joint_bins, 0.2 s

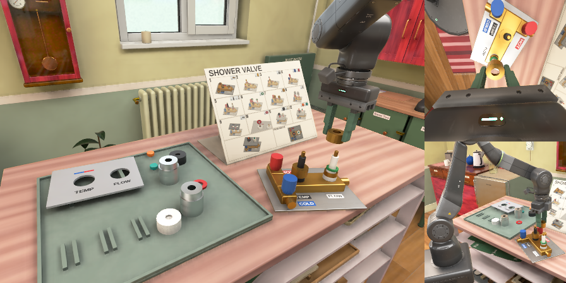R joints -3 32 88 0 60 -123, 537 -42 167, -1 0 -100, 81 59 0, 39. Torso joints 491. Base. Camera -36 252 418, 89 1 -45, 3 -100 3

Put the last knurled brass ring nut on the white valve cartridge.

134 135 128 130 122 100 61 128 128 128 128
